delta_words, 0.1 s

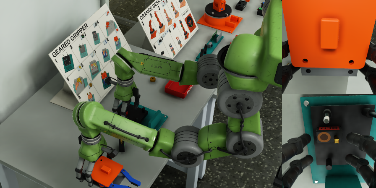R -61 1221 1249, 1 100 0, 50 0 87, 51, tips 19 -34 147, 18 33 147, -18 34 147, -18 -34 147. L -155 1166 920, 0 100 0, -50 0 -86, 89, tips 18 54 147, 18 -52 147, -18 -51 147, -18 54 147. Base. Camera 2130, 0 67 74, 100 0 0

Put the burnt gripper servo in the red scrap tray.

R right 1 down 14 away 1 tipaway 0 close 1t500500500i500500500m500500500r500500500 L right 0 tipaway 0 close 15t500482500i500526499m500524499r500474500
